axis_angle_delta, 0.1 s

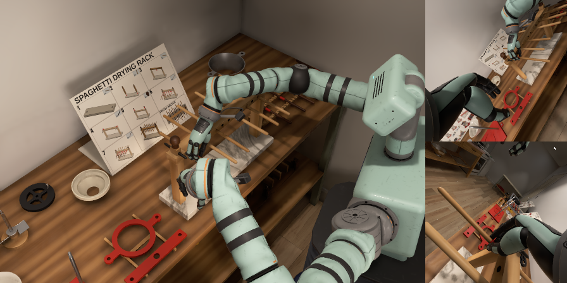R 551 99 247, 2 10 -100, 22 97 10, 7, tips 12 31 105, 17 51 107, 3 50 107. L 440 332 386, 0 0 -100, -87 50 0, 35, tips 12 -16 105, 18 -63 105, 4 -63 105. Base. Camera 115 905 1250, 30 -63 -72, -90 -44 1

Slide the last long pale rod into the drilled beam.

right position: 0.0 0.0 0.0; gripper: 0.9; thumb: 0.0 0.0 0.0; index: 0.0 0.2 0.0; middle: 0.0 0.2 0.0
left position: 0.0 0.0 0.0; gripper: 3.4; thumb: 0.0 0.1 0.0; index: 0.0 -0.1 0.0; middle: -0.1 0.0 0.1
base: 0.0 0.0 0.0
